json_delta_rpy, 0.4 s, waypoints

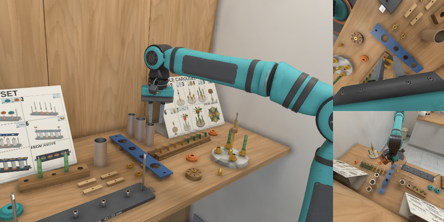R 623 40 189, 1 -1 -100, 71 70 0, 26. Camera 56 700 517, 59 -74 -32, -77 -64 8

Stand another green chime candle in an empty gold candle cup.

{"arm": {"position": {"x": 61.2, "y": 123.3, "z": -29.9}, "rotation": {"roll": 0.5, "pitch": 0.1, "yaw": 12.3}}}
